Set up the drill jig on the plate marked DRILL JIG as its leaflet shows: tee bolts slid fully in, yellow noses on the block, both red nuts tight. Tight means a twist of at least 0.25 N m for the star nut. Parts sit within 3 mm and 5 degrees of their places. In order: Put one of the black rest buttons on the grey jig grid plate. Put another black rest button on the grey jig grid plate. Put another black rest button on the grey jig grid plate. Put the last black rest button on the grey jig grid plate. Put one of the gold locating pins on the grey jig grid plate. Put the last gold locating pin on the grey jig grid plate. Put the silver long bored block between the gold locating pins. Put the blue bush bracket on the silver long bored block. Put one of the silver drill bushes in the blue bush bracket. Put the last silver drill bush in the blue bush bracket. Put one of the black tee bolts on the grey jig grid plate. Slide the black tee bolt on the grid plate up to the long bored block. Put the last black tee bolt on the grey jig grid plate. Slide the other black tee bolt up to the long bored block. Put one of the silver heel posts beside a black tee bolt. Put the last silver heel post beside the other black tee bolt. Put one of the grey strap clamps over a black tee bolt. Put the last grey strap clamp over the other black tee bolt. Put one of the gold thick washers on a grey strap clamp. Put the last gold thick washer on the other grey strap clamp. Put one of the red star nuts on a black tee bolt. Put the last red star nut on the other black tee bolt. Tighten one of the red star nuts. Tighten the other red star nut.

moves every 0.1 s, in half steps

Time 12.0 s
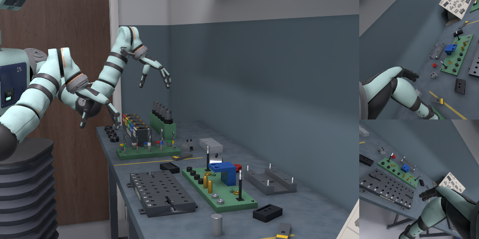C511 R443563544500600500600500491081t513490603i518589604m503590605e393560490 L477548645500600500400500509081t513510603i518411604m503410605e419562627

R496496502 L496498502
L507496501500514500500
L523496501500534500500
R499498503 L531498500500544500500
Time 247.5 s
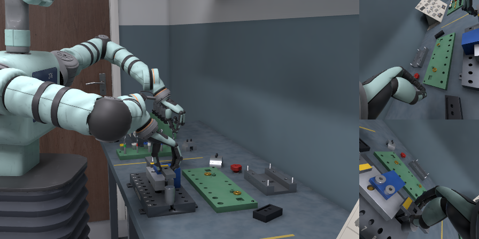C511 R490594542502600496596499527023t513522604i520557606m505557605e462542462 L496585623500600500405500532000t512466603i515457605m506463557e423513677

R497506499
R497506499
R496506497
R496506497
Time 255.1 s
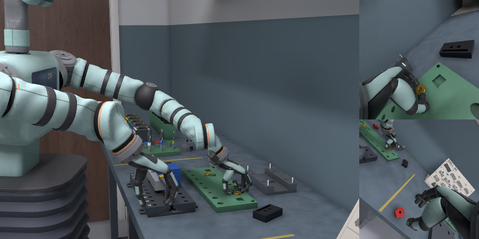C511 R486585459500600500598500519036t513515605i520563606m505564605e406516415 L542620555500599484403496474011t515477591i514443591m505463562e472552611

Lt500501500i500500501
Lt499499499i500503500m500500499
Li500504500m500500497
L497498504500498500500t500497499e502494495
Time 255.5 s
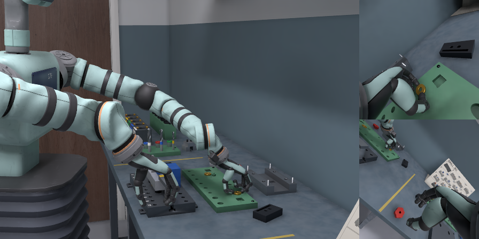C511 R486585459500600500598500519036t513515605i520563606m505564605e406516415 L542620555500599484403496474010t514476590i514444591m505463560e472552611

Lm500500497
L496498502500500500500i500503500m500500497
Lt500497499
Lm500500497
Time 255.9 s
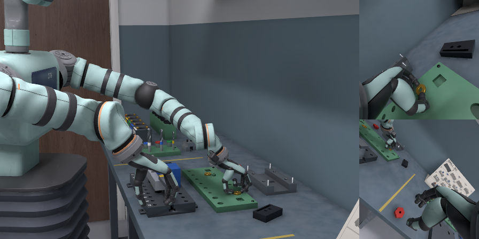C511 R486585459500600500598500519036t513515605i520563606m505564605e406516415 L542619555500599484404496474010t514476590i514444591m506463557e472551610

hold
Lm500500498
L498496501
L498484501
L498468501
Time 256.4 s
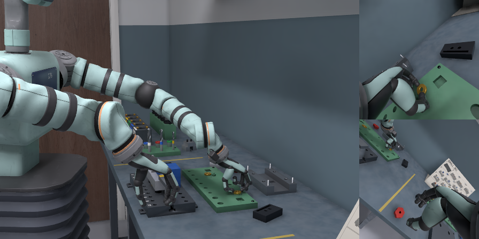C511 R486585459500600500598500519036t513515605i520563606m505564605e406516415 L542618555500599484404496474009t514476590i514445591m506463555e473551611

L499446503t501496499i501504498
L497428504
L494412501t501497499i501503499
L487406500t500496499e508448520
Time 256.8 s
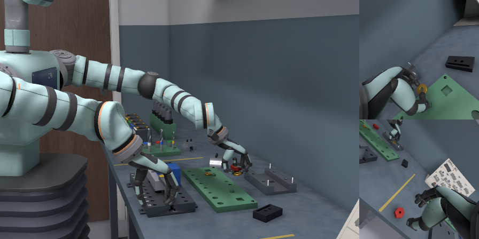C511 R486585460500600500598500519036t513515605i520563606m505564605e406516415 L541601555500599484404496474009t515476591i515445591m506463555e474543615

L458426493i500503499e506456524
L426454484e500470527
L408474480
L401484479
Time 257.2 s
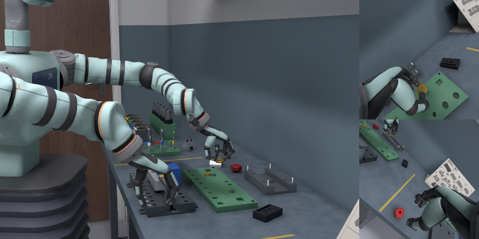C511 R486585459500600500598500519036t513515605i520563606m505564605e405516415 L525592551501599483404496474009t515476591i515445591m506463555e475536621

L399490478
L400492477
L401492479
L401494479
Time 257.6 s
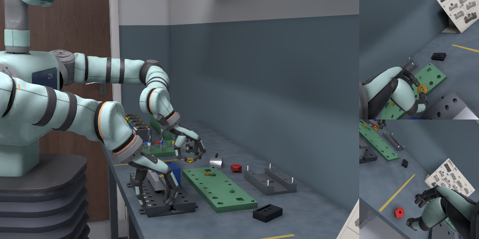C511 R486585459500600500598500519036t513515605i520563606m505564605e406516415 L504591546501599483404496474009t515475591i515445591m506463555e475534622

L406502479
L418512482
L447522489
L474528498
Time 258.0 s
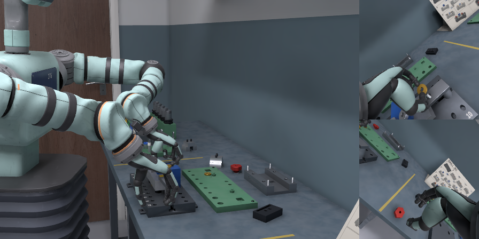C511 R486585459500600500598500519036t513515605i520563606m505564605e406516415 L490595543500599484404496474009t515476591i515445591m506463555e476534617

L489518501t500497499i500502499
L496504502t500498499m500500501
hold
Lm500500502
hold
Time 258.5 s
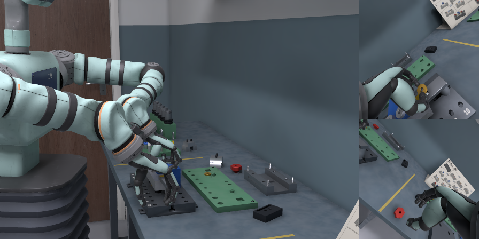C511 R486585460500600500598500519036t513515605i520563606m505564605e406516415 L489596543500599484404496474009t514476591i515445591m506463556e475536616

L499496503498502505500
L500496504497502508500
L500502504498500505500
L497506504
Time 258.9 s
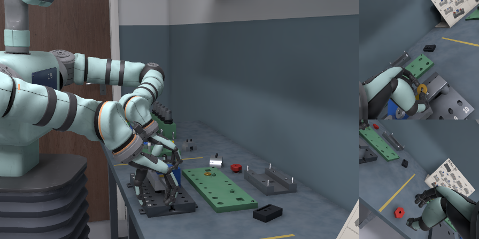C511 R486585460500600500598500519036t513515605i520563606m505564605e406516415 L489597543495598483404491474009t514476591i515445591m506463557e475536618

L497506504
L499508503
L498508501
L496508502
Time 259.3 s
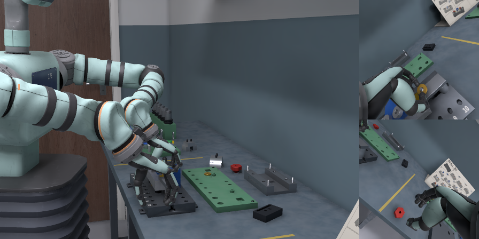C511 R486585459500600500598500519036t513515605i520563606m505564605e406516415 L489599543496598483404491475009t514476591i515445591m506463557e475538617

L497508504
L499508503
L498508501
L498506501
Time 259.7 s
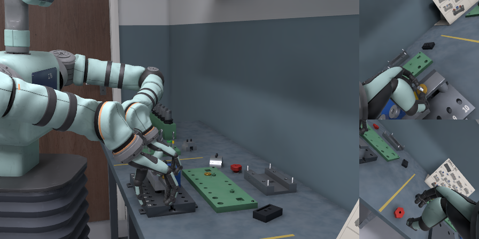C511 R486585460500600500598500519036t513515605i520563606m505564605e406516415 L489602543496598483404491474009t514476591i515445591m506463557e475540617

L496502502
hold
hold
hold
Lt500499500i500501500
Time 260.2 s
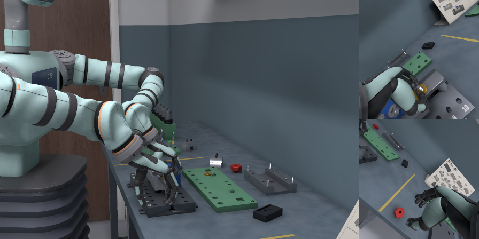C511 R486585459500600500598500519036t513515605i520563606m505564605e406516415 L489602543496598483404491474009t514476590i515445591m506463557e475540617

Lt500500501i500501500
Lt500501500i500499500
Lt500502500i500498500
Lt500503500i500497500
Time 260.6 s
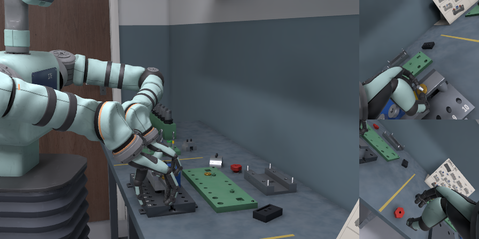C511 R486585459500600500598500519036t513515605i520563606m505564605e406516415 L489602543496598483404491474011t514477591i514444591m506463557e475540617

L499498503t500504500i500497500
Lt499507500i499494500m500500503
Lm500500504
Lm500500504
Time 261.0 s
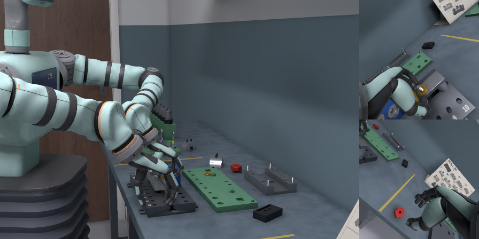C511 R486585459500600500598500519036t513515605i520563606m505564605e406516415 L489602543496598483404491474020t514483591i514438591m506463560e475540618

Lm500500503
L500486504
L504464512499498498500
L518460536499494498500
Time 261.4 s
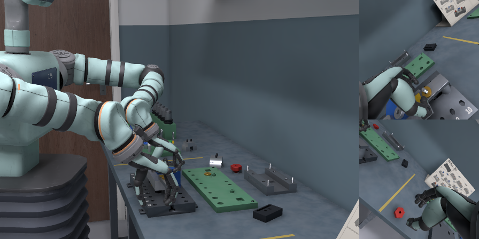C511 R486585459500600500598500519036t513515605i520563606m505564605e406516415 L490598545497598482404492473021t514484591i514437591m505463562e475538619

L537474567500492500500
L548492588502490499500
L552502597501488497500
L555504598501488497500
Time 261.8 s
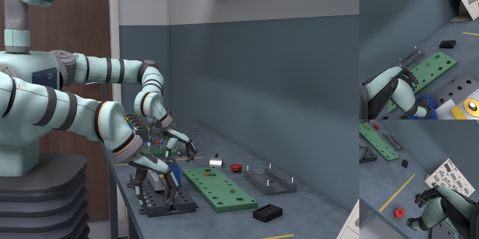C511 R486585460500600500598500519036t513515605i520563606m505564605e406516415 L502597564499598482406493466021t514484591i514437591m505463562e471535634

L554506596501488497500
L553506594501488497500
L553506594501488497500e471490549
L553506594501488497500
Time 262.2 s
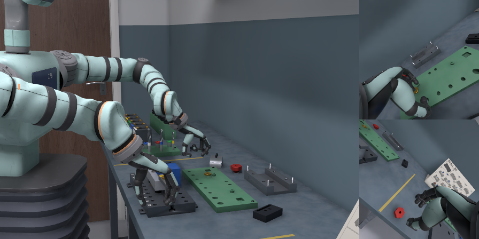C511 R486585460500600500598500519036t513515605i520563606m505564605e406516415 L514598585502599483410494457021t514484591i514437591m505463562e464534648

L553510594501488497500
L543530579501490497500
L527560551501492497500
L514570527502494499500
